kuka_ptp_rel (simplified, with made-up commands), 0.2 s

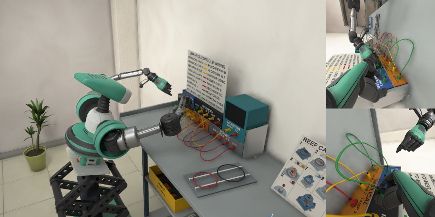R joints 123 23 -99 77 98 -36 -50, 712 34 127, 71 0 -71, 0 100 0, 9, tips 15 30 124, 15 64 125, 7 44 73, -10 40 65, -21 39 59. L joints 133 64 -104 89 132 -50 -97, 657 242 173, 73 -8 -68, 11 99 0, 13, tips 15 -27 124, 15 -67 126, 6 -44 74, -10 -41 66, -21 -39 60. Torso joints 129. Base. Camera -250 -1397 948, 42 80 -43, 89 -46 0

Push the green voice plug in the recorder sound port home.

R: PTP_REL {A1 0.03, A2 -0.04, A3 0.01, A4 0.02, A5 -0.05, A6 -0.02, A7 0.10}
R: GRIP(4.4)
R: SET_thumb({thumb_x -0.1, thumb_y 4.2, thumb_z -0.1})
R: SET_index({index_x 0.5, index_y -3.0, index_z 0.1})
L: GRIP(12.8)
